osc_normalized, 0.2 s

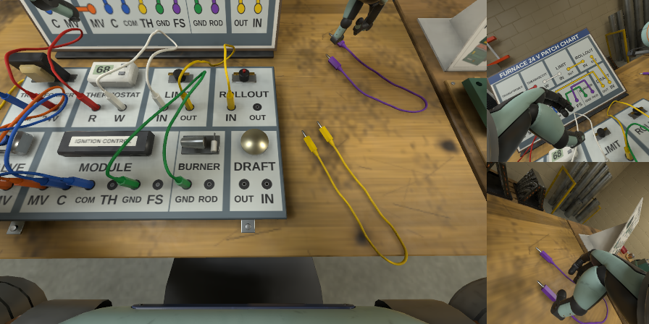R 620 -219 59, 0 0 -100, 49 -87 0, 20, tips 14 17 90, 14 61 91, 5 37 62. L 477 175 207, 17 -35 -92, -99 -7 -16, 36, tips 13 -15 104, 20 -64 105, 5 -64 105. Base. Head 0 49. Camera 262 1 304, 32 0 -95, 0 -100 0

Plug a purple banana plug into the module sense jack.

[0.002, 0.001, -0.177, 0.000, 0.000, 0.000, 0.56, 0.000, 0.000, 0.000, -0.001, -0.008, 0.003, 0.000, 0.000, 0.000, 0.000, 0.000, 0.000, 0.000, 0.000, 0.000, 0.09, 0.000, 0.000, 0.000, 0.000, 0.000, 0.000, 0.000, 0.000, 0.000, 0.000, 0.000, 0.000, 0.000, 0.000]
